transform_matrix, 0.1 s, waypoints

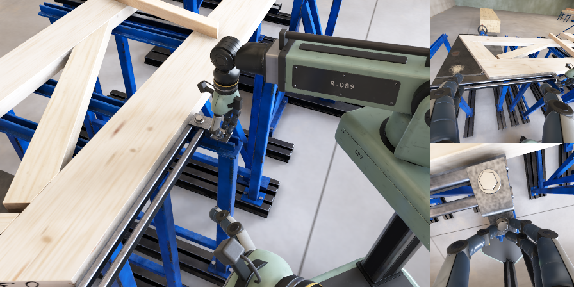R 336 -492 56, 0 0 -100, -82 -57 0, 16, tips 0 -17 145, 12 20 147, -12 12 145. L 586 -43 346, 45 -76 -48, -84 -54 5, 126, tips 0 75 145, 12 -74 147, -12 -74 147. Camera 634 165 782, -26 -63 -73, -93 37 1
right matrix: 0.566 -0.825 0.002 0.336 -0.825 -0.566 -0.003 -0.492 0.004 0.000 -1.000 0.056; gripper: 0.016; thumb: 0.000 -0.017 0.145; index: 0.012 0.020 0.147; middle: -0.012 0.012 0.145
left matrix: 0.296 -0.843 0.450 0.586 -0.377 -0.536 -0.756 -0.043 0.878 0.054 -0.476 0.346; gripper: 0.126; thumb: 0.000 0.075 0.145; index: 0.012 -0.074 0.147; middle: -0.012 -0.074 0.147

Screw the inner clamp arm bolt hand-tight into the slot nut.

right matrix: 0.873 -0.488 0.004 0.334 -0.488 -0.873 -0.001 -0.493 0.004 -0.001 -1.000 0.056; gripper: 0.019; thumb: 0.000 -0.019 0.145; index: 0.012 0.018 0.147; middle: -0.012 0.016 0.146
left matrix: 0.296 -0.843 0.450 0.586 -0.376 -0.536 -0.756 -0.043 0.878 0.055 -0.476 0.346
